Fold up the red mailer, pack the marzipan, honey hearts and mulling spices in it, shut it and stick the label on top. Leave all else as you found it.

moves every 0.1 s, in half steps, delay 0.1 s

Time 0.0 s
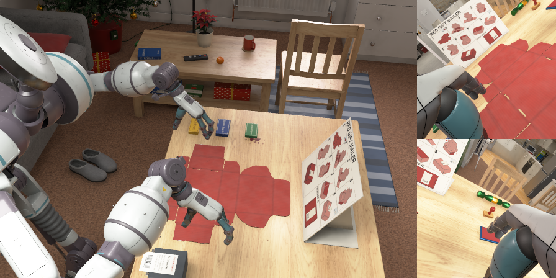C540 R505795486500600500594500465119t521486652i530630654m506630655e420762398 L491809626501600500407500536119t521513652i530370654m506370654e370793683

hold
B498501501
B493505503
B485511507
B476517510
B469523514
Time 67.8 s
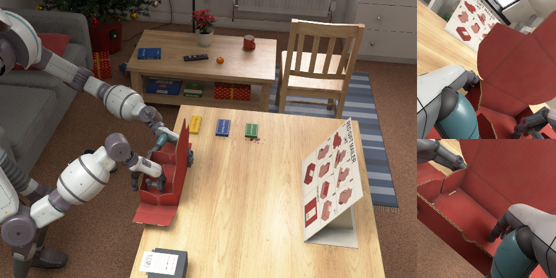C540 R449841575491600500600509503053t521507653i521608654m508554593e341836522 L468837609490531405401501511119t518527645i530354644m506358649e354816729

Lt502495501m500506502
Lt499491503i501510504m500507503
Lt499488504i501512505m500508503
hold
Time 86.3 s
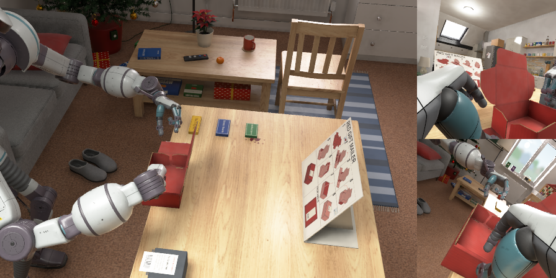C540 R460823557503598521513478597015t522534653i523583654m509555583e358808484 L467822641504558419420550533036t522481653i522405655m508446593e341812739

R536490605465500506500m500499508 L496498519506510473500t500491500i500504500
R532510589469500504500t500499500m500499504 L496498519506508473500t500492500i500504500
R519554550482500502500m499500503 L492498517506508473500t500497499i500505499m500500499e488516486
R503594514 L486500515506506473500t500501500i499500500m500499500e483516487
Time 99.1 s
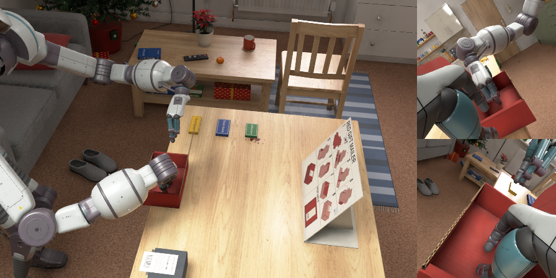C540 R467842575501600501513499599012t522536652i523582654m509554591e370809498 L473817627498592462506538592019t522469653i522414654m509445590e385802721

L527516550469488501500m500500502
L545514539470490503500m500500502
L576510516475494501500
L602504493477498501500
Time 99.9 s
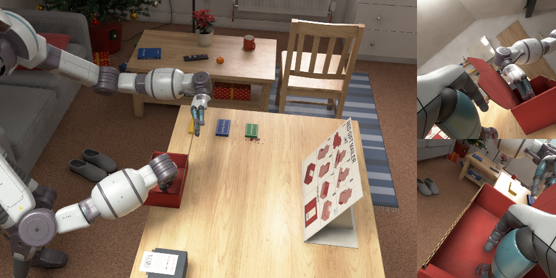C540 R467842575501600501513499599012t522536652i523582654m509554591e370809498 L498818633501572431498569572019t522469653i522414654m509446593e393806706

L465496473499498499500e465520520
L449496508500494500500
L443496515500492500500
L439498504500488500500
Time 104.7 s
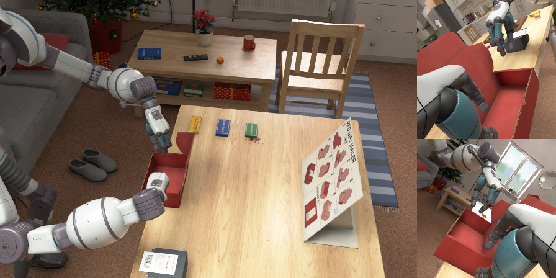C540 R464817540508592539516460590022t521529653i523587655m509554592e355807481 L460818604507599487440515579019t522469653i522414655m509445593e378809720

R527514427535514494500 L530522430522484512500
R552512450531510493500 L533550438513490509500
R580512479525504493500 L529578456
R599508499520500494500 L519600479
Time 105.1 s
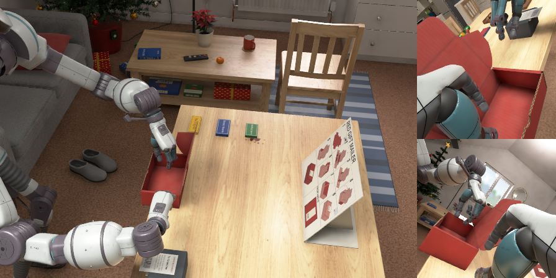C540 R473818527516579559520439577022t521529653i523587655m509554592e353810483 L466824591499600500432500573019t522469653i522414655m509445593e391810702

R597506513518500495500 L508604494
R565502541513500495500 L499584501
R527500568507502498500e518510533 L497554500
R502498557501502499500 L499532501500500497500
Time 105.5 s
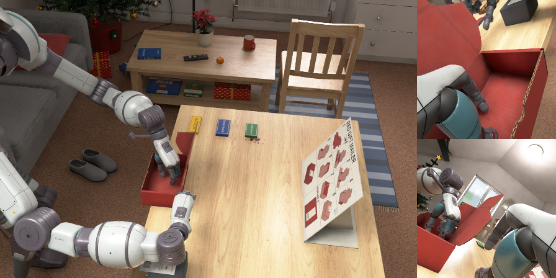C540 R489819533518571568518430569022t521529653i523587655m509554592e370806494 L468842590499600500432500573019t522469653i522414655m509445593e386815699

R494498524 L497534503
R479498497 L497536503
R460498490500502500500 Lt500497500i500503500m500500499
R446496494500506500500 Lt501493499i501507499m500501496
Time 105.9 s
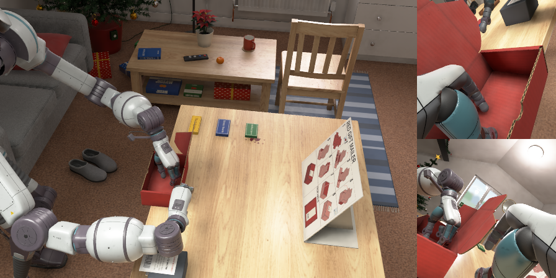C540 R485817538519571568518430569022t521529653i523587655m509554593e368809496 L468842589501600499432501573019t521469653i523415654m509445593e385816698

R441494505500510500500 Lt501490498i502510498
R444494519501514501500 Li501509498m500500496
R449496529501516501500 L497536503t501491499i501508499m500500496
R458496543501518501500 Lt501493499i500502500m500500496
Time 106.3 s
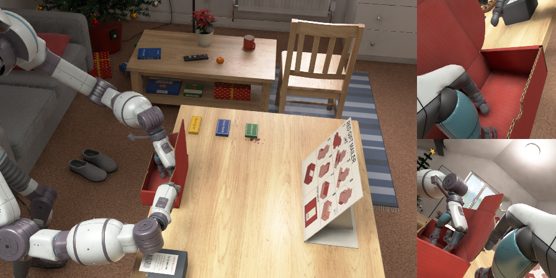C540 R473816539524571566524430567021t521529653i522587655m509554593e353816491 L467842590500600500432500573013t521467652i524421653m509446588e386816699

R469496551501520499500 Lt501495500i500500501m500500496
R484494559501520499500i500501500e447530510 Lt501496500i500499501m500500496
R498496564501520499500 Lt500497500i499497501
R512500566500520500500i499504501 Lt500498500i499496501m500499499
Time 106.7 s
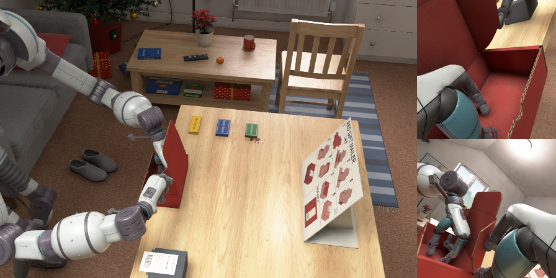C540 R468814548533571562533430563019t521528653i523582654m509554592e339824492 L468842590500600500432500573013t521468653i524422653m509446583e386816698

R525504564501518501500i499507501 Lt500499500i499495501m500500502
R540508554500516500500i499507501 Lm500500503
R551512542501514499500i499507501 Lt500500501i499494501m500500504
R561516529500512500500 Lm500500504
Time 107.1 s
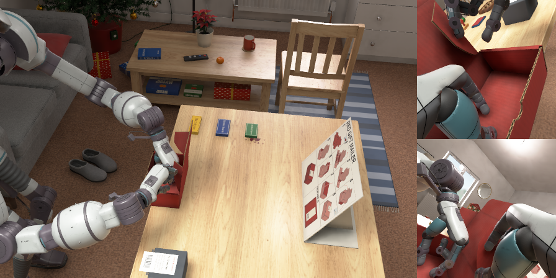C540 R472814560541571557541430558021t521528653i522586654m509554593e337827497 L467842590500600500432500573013t521467652i524421653m509446585e386816698

R560518520500508500500i499505501 Lm500500504
R543512510 Lt500502500
R521510503500502500500 Lm500500502
Ri499502500
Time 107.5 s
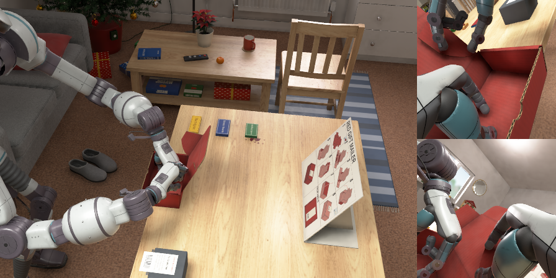C540 R481816563543571556543429556022t521528653i522589655m509554593e343827502 L467842590500600500432499573013t521467652i523421653m509446589e386816698

R500504497 Lt500501501m500500502
R474498490500496500500 Lt500500501m500500501
R445492477500492500500i499501500 Lt500499501i499496502m500500499
R432492456500488500500 Li499496501
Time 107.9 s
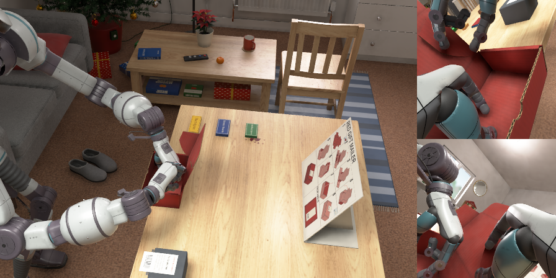C540 R478815562543571557542429557023t521528653i522590655m509554593e342828501 L467842590500600500432500573013t521467652i524421653m509446591e386816698

R441494440499488501500
R465500423500488503500i500499500 Lt500501500i499495501
R487502420500488503500 Li499495501
R499506442i500498500 Lm499500501
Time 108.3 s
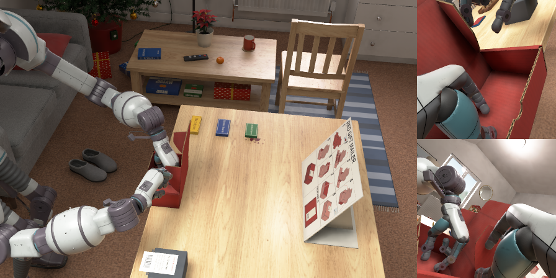C540 R467814550539571559537429560023t521528653i522589655m509554593e334826493 L467842590500600500432500573013t521467652i523421653m509446589e386816698

R503504473 Lt500501501
hold
Lt500500501
hold
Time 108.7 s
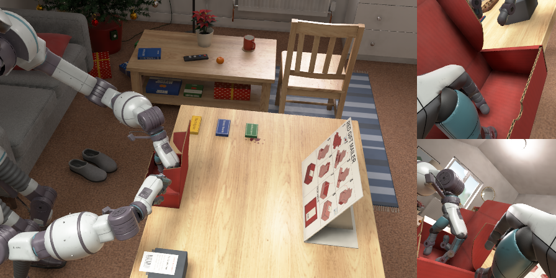C540 R466814545537571560536429561022t521528653i522588655m509554593e334825491 L467842590500600500432500573013t521467652i524421653m508446590e386816698

hold
hold
R507506498 Lt500501501
R510508498 Li499494502
R510508498 Lm500500501
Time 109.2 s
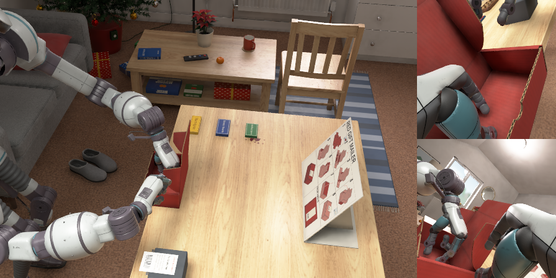C540 R467814545537571560536430561022t521528653i522588655m509554593e334825491 L467842590500600500432500573013t521467652i523421653m508446590e386816698

hold
hold
R498498485 L500526497497500486500i499494501
R495492470 L500514494496500472500t500502500
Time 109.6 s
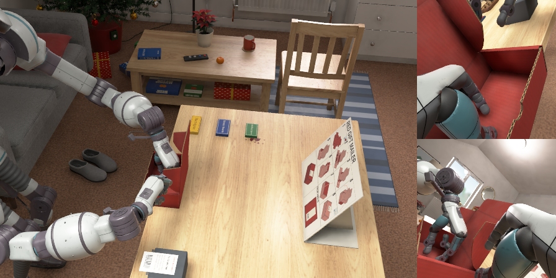C540 R467814545537571560536430561022t521528653i522588655m509554593e335825491 L468842590500600500432500573013t521467653i523421654m508446591e386816698

R490486461 L498506493496500463500t500502500i499495500m500500501
R490486464499502501500 L501498493494500462500t500501500i499496500m500500502
R492482465496506504500 L512496492493500466500
R492480468495508506500 L527494492493502475500
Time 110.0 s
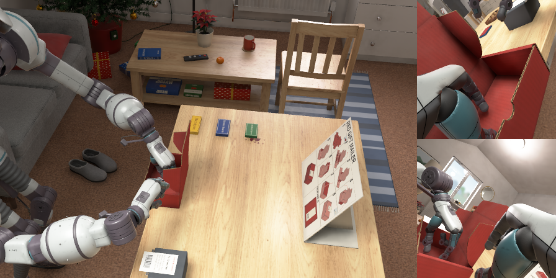C540 R465811538537571559537430561022t521528653i522588655m509554593e333823487 L469840588522598498433516573022t521472653i522414654m508446592e380819701

R492478473495508506500 L541496491497502486500
R494482480495510506500 L548500493
R498484485492510506500 L551504492
R499484486492510506500 L549504494
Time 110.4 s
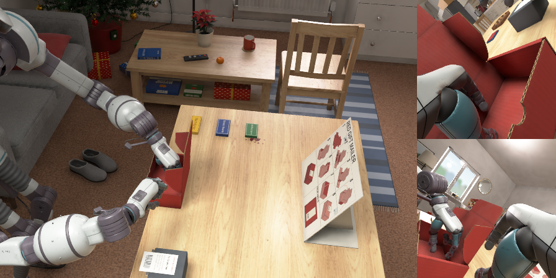C540 R464807532538575554544434561022t521528653i522588655m509554593e330820482 L477839586530595497436523573022t521471653i522413654m508446593e380819699

R499482486493510507500 L549502494499502499500
R498482487493512507500 L546504494
R498482487493512507500 L531502496
R498482487492510506500 L507498501
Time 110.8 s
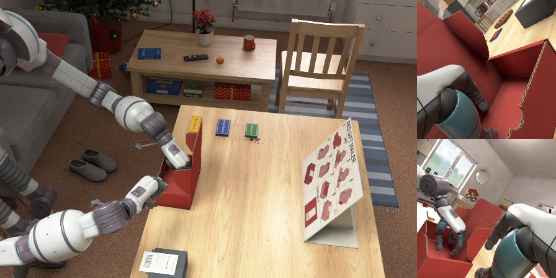C540 R464803529537580547552440561022t521528653i522588655m509554593e329816477 L487840585530595496436524573022t521471653i522413655m508446593e385817696

R498482487492510506500e498476473 L472478515499498501500
R500482489492510506500e498476473 L447454530500498506500
R500482489493510507500 L438432541498496514500
R500482489495510506500 L445424542497494524500
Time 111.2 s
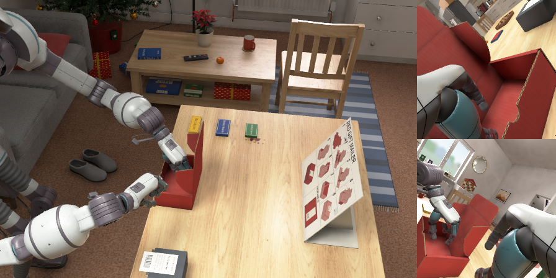C540 R464800527537584540559446560022t521528653i522588655m509554593e328812472 L481834589529596496435522573022t521471653i522413655m508446593e384816699

R499482486493512505500 L455422543497490530500e522466529
R499484486492512506500 L456424547500488533500
R500484489493510507500 L448438556501482528500
R500482489493510507500 L440454565504478523500
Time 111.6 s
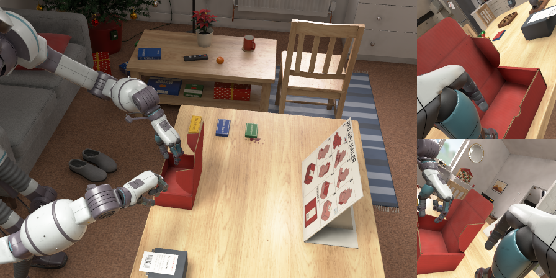C540 R463797524536588533566452558022t521528653i522588655m509554593e328808468 L470819597510599495427511567022t521471653i522413655m508446593e387811706

R500482489492510506500 L432472570506476517500
R500482489492510506500 L436476569508478512500
R498488493 L458486545506484508500
R500496497499504501500
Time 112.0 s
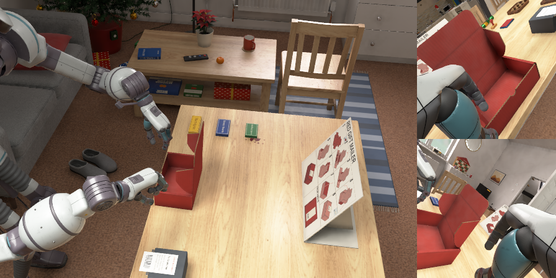C540 R463793521534590526571457556022t521528653i522588655m509554593e330804465 L457813611502600499417502555022t521471653i522413655m508446593e383809714

R501502499
hold
L500500500
hold
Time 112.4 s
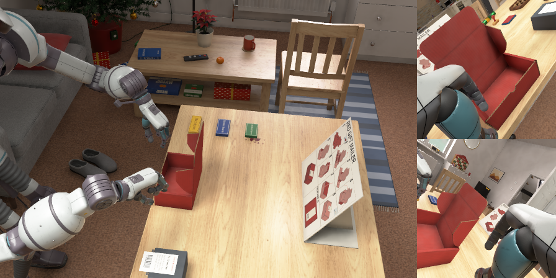C540 R463793521534591526572458555022t521528653i522588655m509554593e330803464 L457812612500600500416500554022t521471653i522413655m508446593e382808715

hold
R496500502 L496498502
R494498503 L494498500
L496498502
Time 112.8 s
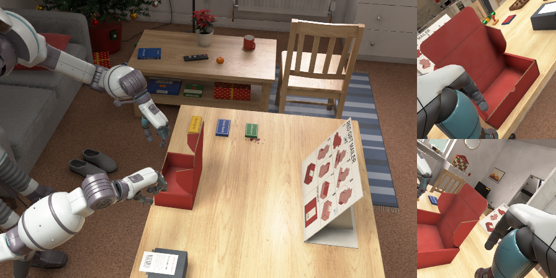C540 R463793521534591526572458555022t521528653i522588655m509554593e330803464 L456812612500600500416500554022t521471653i522413655m508446593e382808716

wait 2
L500500500
hold
Lt500501500i500498500
Lt500509502i501489502m500499509
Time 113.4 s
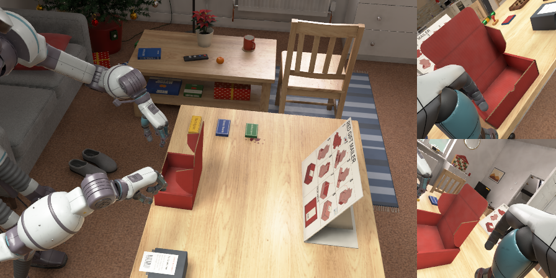C540 R463792521534591526572457555022t521528653i522588655m509554593e329803464 L456812612500600500416500554022t521471653i522413655m508446593e382808716

Lt500523502i501479502m498488535
Lt500534500i505466500m497456556
Lt500533497i506468497m498430549
Lt500522497i506479497m499437526
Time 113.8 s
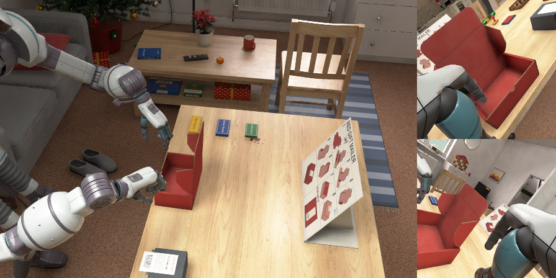C540 R463792521534591526572457555022t521528653i522588655m509554593e329803464 L456812612500600500416500554074t521498655i525384656m506423641e382808716

Lm501467507
Lm500486500
hold
Ri500501500m499500501 Lt500501500
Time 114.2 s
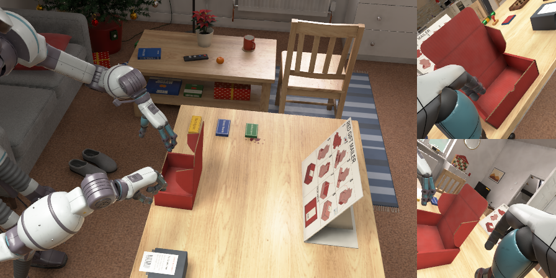C540 R463792521534591526572457555022t521528653i522588655m509554593e329803464 L456812612500600500416500554119t521513652i530370653m506372655e382808716

Rt500492502i501511502m499501510
Rt500477502i502524502m498515539
Rt500467500i505534499m498541555
Rt500467497i506529497m498565548
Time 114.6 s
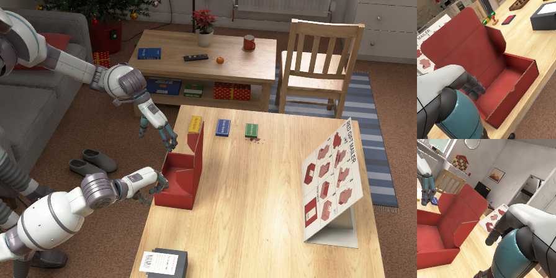C540 R463792521534591526572457555047t521514655i523605657m507559618e329803464 L456812612500600500416500554119t521514652i530370653m506370655e382808716

Ri506518497m499557524
Rt500489498i503508498m500539506
Rm500518500
hold
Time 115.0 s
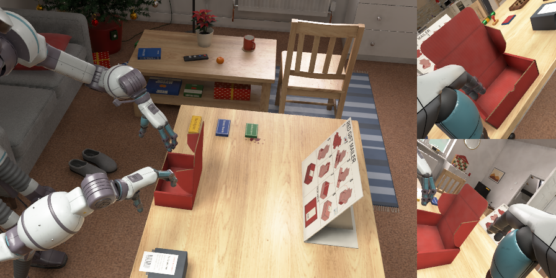C540 R463792521534591526572457555119t521487652i530628654m506625655e329803464 L456812612500600500416500554119t521514652i530370653m506370655e382808716

hold
L502500507501498499500t500498501i500502501
L507504542504490498500t500495502i500508502m500504500
L513508580508482497500t500492501i500511501m500507500
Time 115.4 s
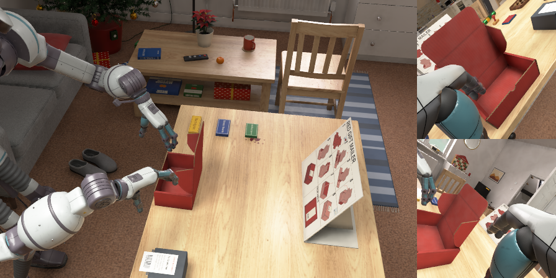C540 R463792521534591526572457555119t521486652i530628654m506630654e329803464 L456812613501600500415500553119t521513652i530371654m506370655e382808716

L518510607513476495500t500490501i500512501m500510500
L521510610513474495500t500488500i500510499m500511500
L529514604510476495500i500509500m500511500
L540520598507478495500i500510500m500511500
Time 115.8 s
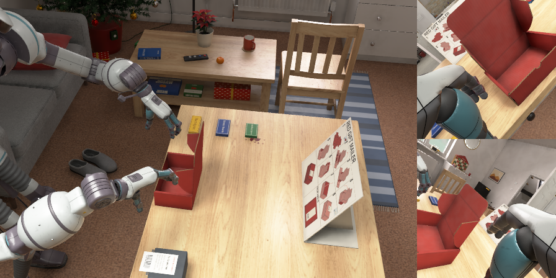C540 R462792522534590526572457555119t521486652i530628654m506630654e329803464 L460814634503600508408500538095t521500655i529386655m506382655e376805726

L553526593506480497500t500498498i500505500m500511500
L561528590506482497500t500495500i500504500m500505500
L565530585503484497500t500495500i500503500m500505500e487482526
L565530585503484497500t500495500
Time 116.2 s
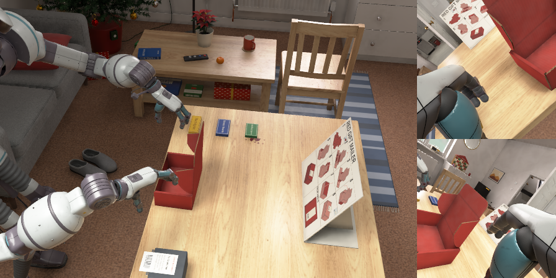C540 R463792521534590526572457555119t521486652i530628654m506630654e329803464 L470819653503599511403500526081t521495653i529394655m506393655e371802734

L565530585501484496500t500496500
L565530585503484494500t499500500i501500500
L565532585503484494500t500496500i500503500m500502500
L561530578503486497500t500499500i500500499m500501500
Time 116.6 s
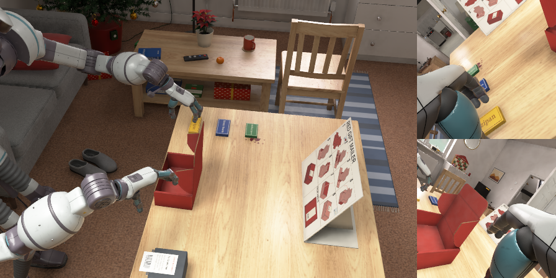C540 R463792521534590526572457555119t521486652i530628654m506630654e329803464 L483825670504599513401502515075t521491653i530396655m506395655e369799738

L540520551t500498500i500501500
L516506521501496499500t500499500i500498500
Li500499500
hold
